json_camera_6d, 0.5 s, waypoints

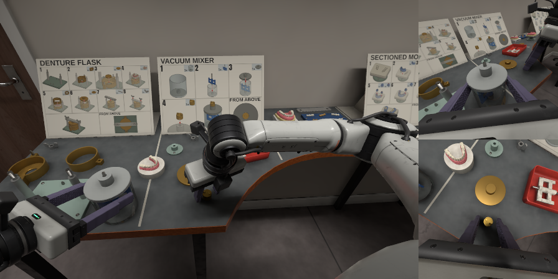R -6 149 542, -14 60 79, 89 -27 36, 48. L -239 126 478, 42 -20 89, 89 28 -36, 95. Base. Head -30 37. Camera 463, 0 -80 -60
{"right": {"position": [-0.006, 0.149, 0.542], "rotation": [-0.434, -0.755, 0.492, 0.890, -0.275, 0.364], "gripper": 0.048}, "left": {"position": [-0.239, 0.126, 0.478], "rotation": [0.173, -0.941, -0.292, 0.891, 0.276, -0.362], "gripper": 0.095}, "base": [0.000, 0.000, 0.000], "head": [-0.527, 0.645]}

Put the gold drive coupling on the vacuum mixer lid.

{"right": {"position": [-0.006, 0.148, 0.542], "rotation": [-0.431, -0.758, 0.489, 0.890, -0.269, 0.369], "gripper": 0.011}, "left": {"position": [-0.239, 0.126, 0.478], "rotation": [0.172, -0.941, -0.291, 0.891, 0.275, -0.362], "gripper": 0.085}, "base": [0.000, 0.000, 0.000], "head": [-0.527, 0.645]}
